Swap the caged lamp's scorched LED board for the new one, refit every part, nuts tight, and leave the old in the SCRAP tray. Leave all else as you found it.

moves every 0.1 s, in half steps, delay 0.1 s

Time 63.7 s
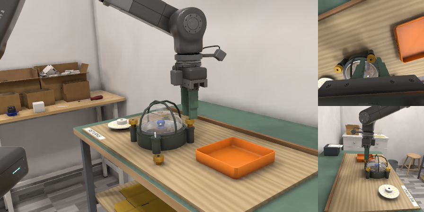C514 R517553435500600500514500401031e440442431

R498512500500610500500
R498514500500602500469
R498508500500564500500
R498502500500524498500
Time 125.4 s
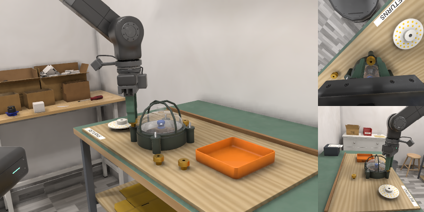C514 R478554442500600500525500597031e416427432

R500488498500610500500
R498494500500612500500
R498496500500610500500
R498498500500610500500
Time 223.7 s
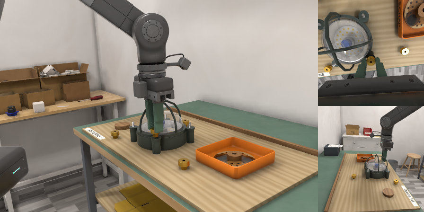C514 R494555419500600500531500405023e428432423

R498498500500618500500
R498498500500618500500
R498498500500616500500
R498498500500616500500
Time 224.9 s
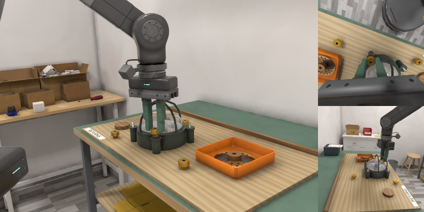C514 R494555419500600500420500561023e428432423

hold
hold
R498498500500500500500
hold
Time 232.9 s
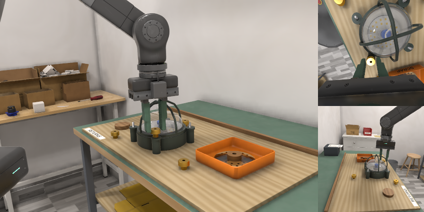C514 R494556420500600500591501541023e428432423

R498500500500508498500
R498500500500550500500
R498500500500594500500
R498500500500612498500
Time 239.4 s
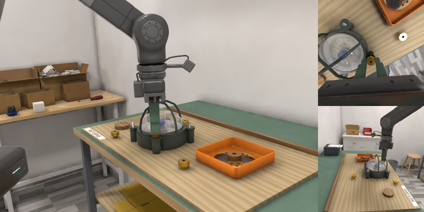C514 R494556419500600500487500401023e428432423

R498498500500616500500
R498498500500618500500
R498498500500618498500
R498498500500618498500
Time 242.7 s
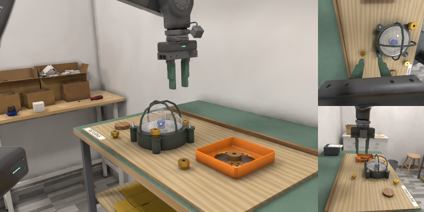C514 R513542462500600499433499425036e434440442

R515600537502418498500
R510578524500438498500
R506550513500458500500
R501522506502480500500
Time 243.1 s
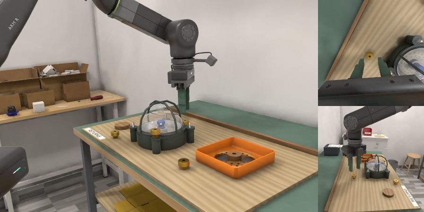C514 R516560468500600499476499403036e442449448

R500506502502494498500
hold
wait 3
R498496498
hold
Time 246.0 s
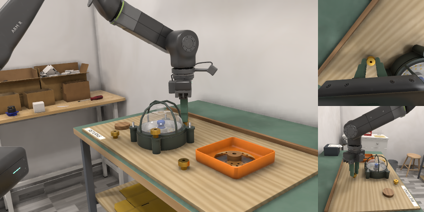C514 R515562468500600500502500400023e442449448

R477458483500402500500
R471460478500396500500
R466460475498394500500
R464466473498394500500
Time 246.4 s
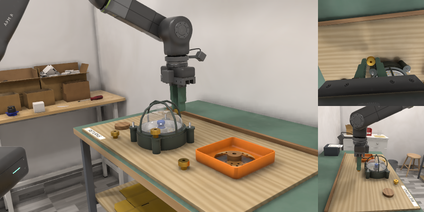C514 R509553463500600500571500430023e435442444

R464472473500396500500
R466478475500404500500
R468482478500418500500
R478490486500450500500
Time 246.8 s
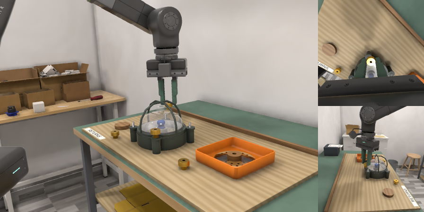C514 R502548458500600500600500494023e429436440

hold
hold
hold
R498510498500500500500
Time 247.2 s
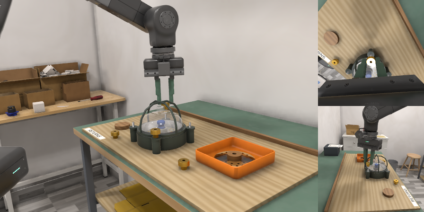C514 R501548458500600500600500501023e428435440

R496522497
R496524497
R498516500
R498508500
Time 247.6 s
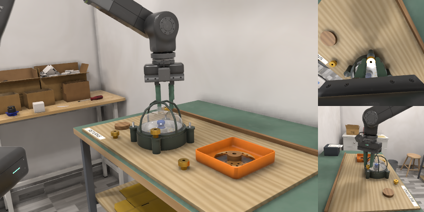C514 R501553458500600500600500501023e430437441

hold
hold
hold
R498504498
R498512498500508500500
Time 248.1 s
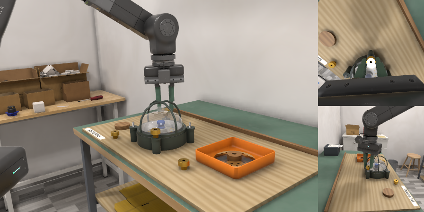C514 R501554458500600500600500501023e431437441

R498510498500548500500
R498502498500592500500
R498502498500614500500
R498502498500618500500
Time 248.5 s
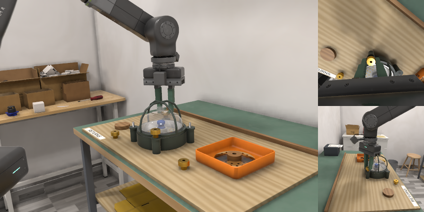C514 R501555458500600500585500447023e431438441

R498502498500618500500
R498502498500620500500
R498502498500620500500
R498502498500618500500
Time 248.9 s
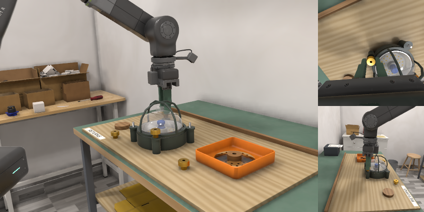C514 R501555458500600500512500401023e431438441

R498502498500618500500
R498502498500620498500
R498502498500620500500
R498502498500620500500
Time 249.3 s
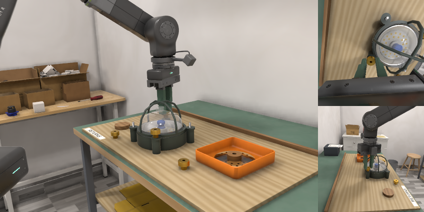C514 R501555458500600499431500428023e431438441

R498502498500620500500
R498502498500620498500
R498502498500618498500
R498502498500618498500
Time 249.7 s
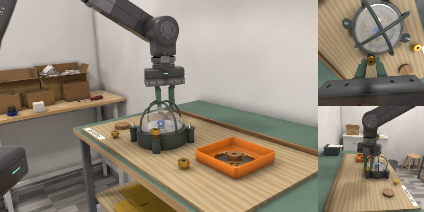C514 R501555458500600500400500508023e431438441

R498502498500618498500
R498500498500610500500
R498496498500570500500
R498492498500526500500
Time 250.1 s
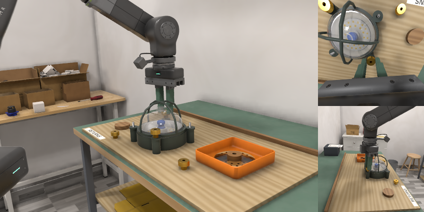C514 R501555458500600500432500573023e431438441

hold
hold
R498492498500500498510
R498492498500500498508
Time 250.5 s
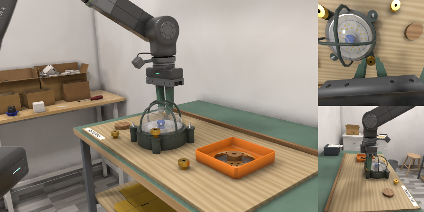C514 R501555458500600500433500575023e431438441

hold
hold
hold
hold
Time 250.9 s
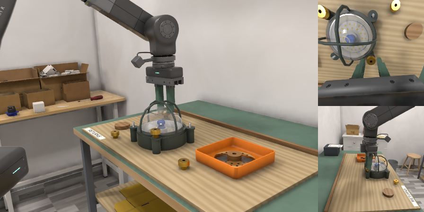C514 R501554458500600500433500575031e431437441

R498500500500492500500
R498492500500450500500
R498484498500408500500
R498484498500388500500
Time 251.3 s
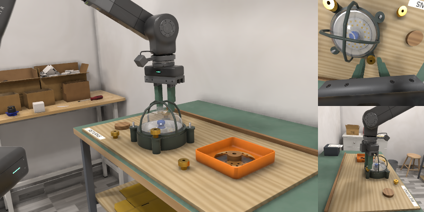C514 R501553458500600500411500546031e430437441

R498490498500384500500
R498494500500382500500
R496498499500382500500
R496500499500384500500
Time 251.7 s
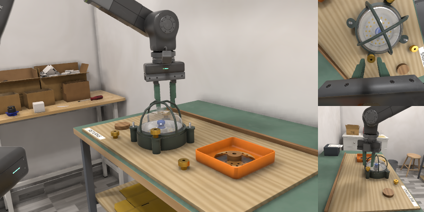C514 R502551458500600500404500471031e430436440

R498500498500384500500
R498498498500384500500
R498498498500384500500
R498498500500382500500
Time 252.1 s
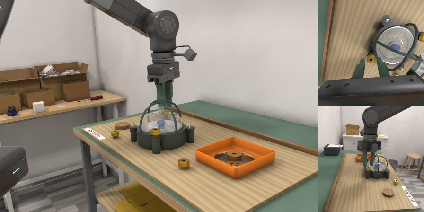C514 R501552458500600500472500404031e430436440

R498500500500382500500
R498500498500384500500
R498498498500384500500
R498498498500384500500
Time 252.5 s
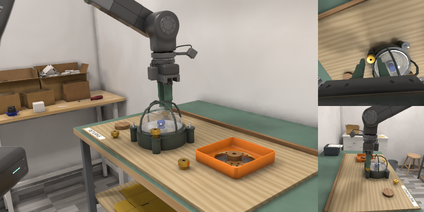C514 R501552458500600500556500417031e430437441

R498500500500382498500
R498504500500382498500
R496506499500384500500
R498512498500384500500
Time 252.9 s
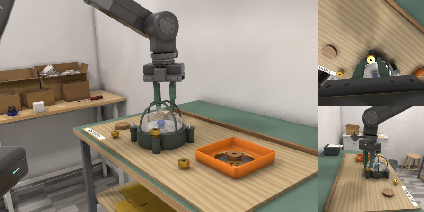C514 R501552458500600500598500480031e430437441

R498514498500392500468
R498508498500432500500
R498502500500476500500
hold
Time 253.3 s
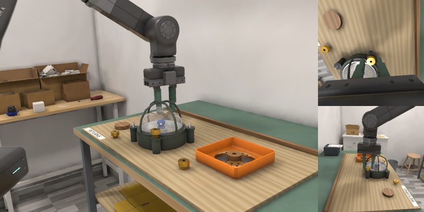C514 R501555458500600500591500542031e431438441

hold
hold
R498498500500508500500
R498498500500548500500
R498498500500592498500
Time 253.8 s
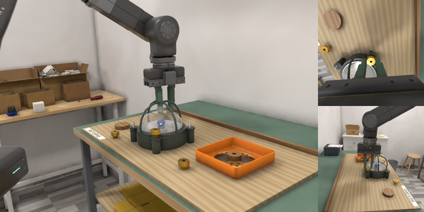C514 R501555458500600500592500540023e432438441

R498498500500614498500
R498498498500616500500
R498498498500616500500
R498498498500618500500
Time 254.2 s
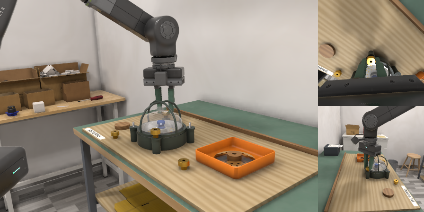C514 R501555458500600500589500454023e431438441

R498498498500618500500
R498498498500616498500
R498498498500616500500
R498498498500618500500
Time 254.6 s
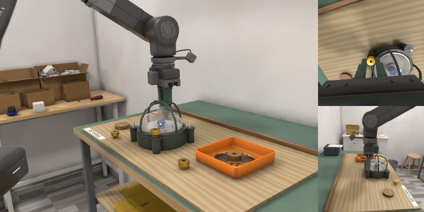C514 R501555458500600500522500402023e431438441

R498498498500618500500
R498498498500616500500
R498498498500616500500
R498498498498618500500
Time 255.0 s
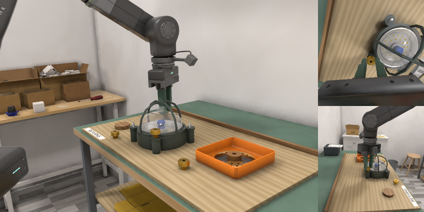C514 R501555458500600500438500421023e431438441

R498498498498618500500
R498498498500616500500
R498498498500616500500
R498498498500618500500
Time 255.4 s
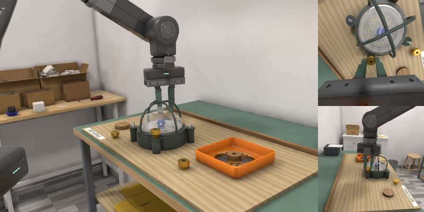C514 R501555458500600500400500498023e431438441

R498498498500618500500
R498498498500608500510
R498498498500568500508
hold
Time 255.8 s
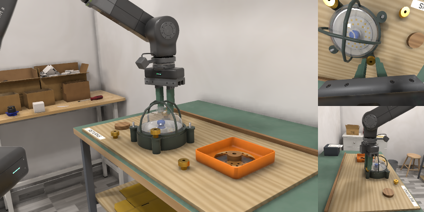C514 R501555458500600500430500571023e432438441

hold
R496498497500500500500
hold
hold
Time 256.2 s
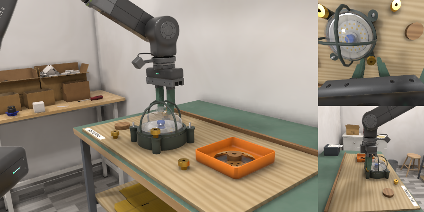C514 R501555458500600500433500575031e431438441

hold
R498490498500450500500
R498484498500402500500
R498484500500386500500
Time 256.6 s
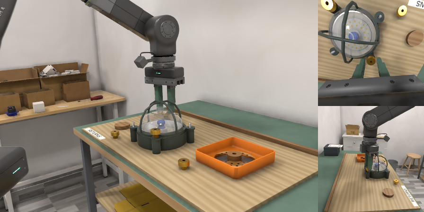C514 R501554458500600500411500546031e431437441

R498488500500384500500
R498492498500382500500
R498496498500382500500
R498498498500384500500
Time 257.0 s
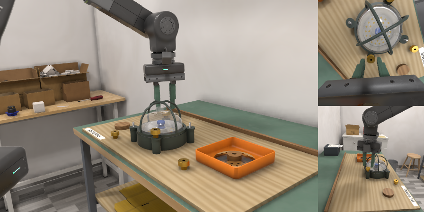C514 R501552458500600500408500461031e430437441

R498498500500384500500
R498498500500384500500
R498498500500384500500
R498500498500382500500
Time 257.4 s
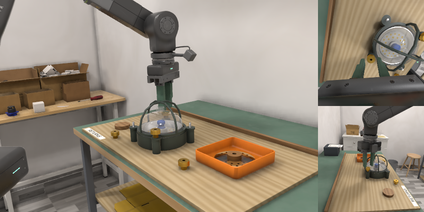C514 R501552458500600500472500404031e430437441

R498500498500382500500
R498498498500384500500
R498498500500384500500
R496498499500384500500
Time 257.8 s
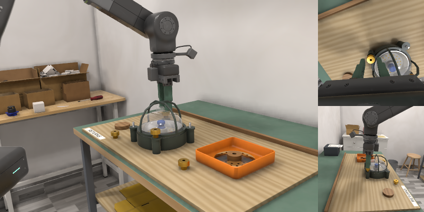C514 R501552458500600500556500417031e430437441

R496498497500382500500
R498502498500382500500
R498506498500384500500
R498512500500384500500
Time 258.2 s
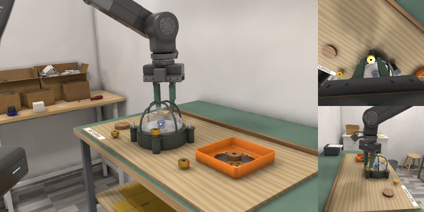C514 R501553458500600500600500491031e431437441

R498514500500392500469
R498508500500432500500
R498502498500476498500
R498498498
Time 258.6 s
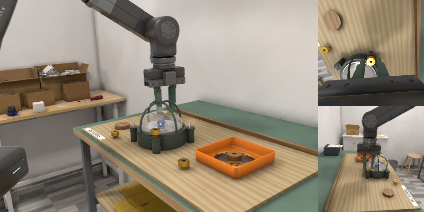C514 R501555458500600500591500542024e432438441

R498498498500500500500
hold
R498498498500508500500
R498498498500550500500
R498498498500594500500
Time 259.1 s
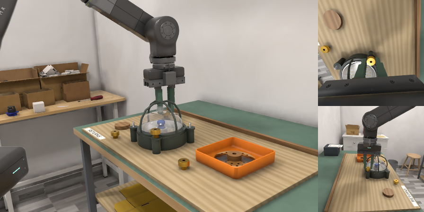C514 R501555458500600500592500540023e432438441

R498498498500612500500
R498498498500616500500
R498498498500616500500
R498498498500616500500
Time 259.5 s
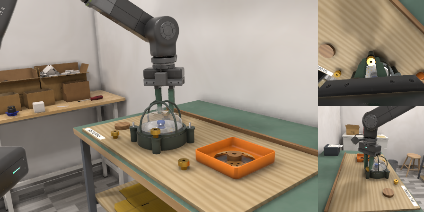C514 R501555458500600500589500454023e431438441

R498498498500618500500
R498498498500618500500
R498498498500616500500
R498498498500618500500
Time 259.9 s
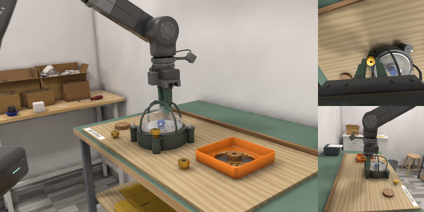C514 R501555458500600500521500402023e431438441

R498498498500618500500
R498498498500616500500
R498498498500616500500
R498498498500618500500
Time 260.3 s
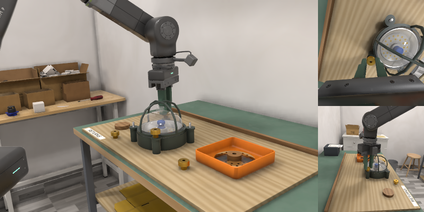C514 R501555458500600500438500421023e432438441

R498498498500618500500
R498498498500618500500
R498498498500618500500
R498498498500616500500
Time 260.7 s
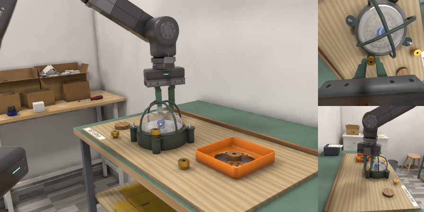C514 R501555458500600500401500487023e432438441

R498498498500616500500
R498498498500608500510
R498498498500568500508
R498498498500524500500
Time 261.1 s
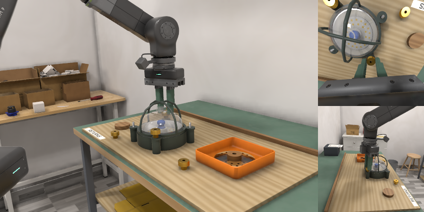C514 R501555458500600500425500567023e432438441

R498498498500504500500
hold
hold
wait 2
R498490500500450500500
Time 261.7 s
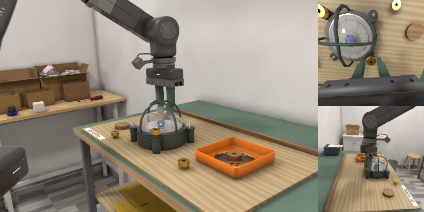C514 R501555458500600500433500574031e432438441

R498484500500402500500
R498484500500386500500
R498488498500384500500
R498492498500382500500
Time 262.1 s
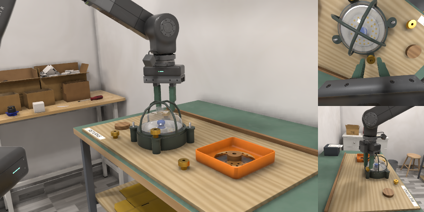C514 R501553458500600500401500515031e430437441

R498496498500382500500
R498498500500384500500
R496498499500384500500
R496498497500384500500
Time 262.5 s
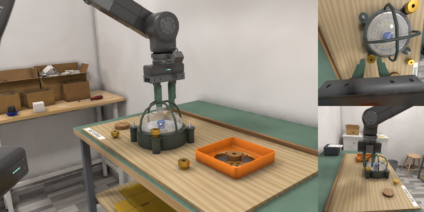C514 R502552458500600500426500433031e430437441

R498498498500384500500
R498500498500384500500
R498500500500382500500
R498498500500382500500
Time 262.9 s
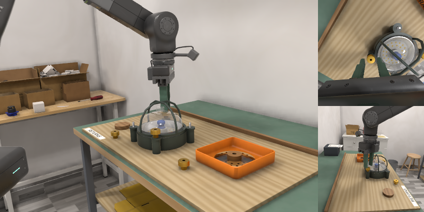C514 R501553458500600500504500400031e430437441

R498498500500384500500
R498498498500384500500
R498498498500384500500
R498502498500382500500
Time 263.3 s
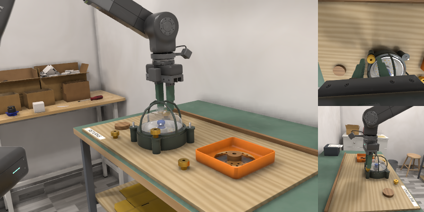C514 R501552458500600500580500440031e430437441

R498506500500382500500
R498512500500384500500
R496514499500392500469
R496508497500432500500
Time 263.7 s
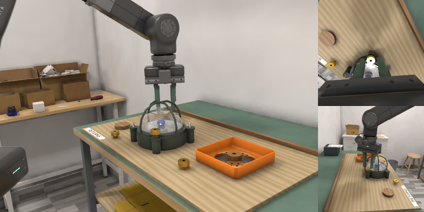C514 R501555458500600500597500523031e432438441

R498500498500476498500
hold
hold
hold
R498498500500508500500
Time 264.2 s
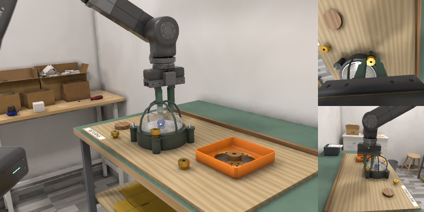C514 R501555458500600500591500542023e431438441

R498498500500548500500
R498498498500592500500
R498498498500614500500
R498498498500618500500
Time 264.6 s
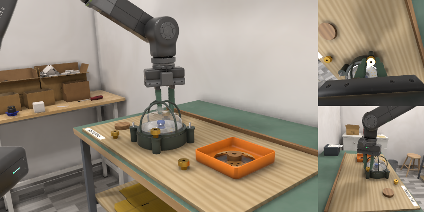C514 R501555458500600500600500508023e432438441

R498498498500616500500
R498498498500616500500
R498498500500618500500
R498498500500618500500
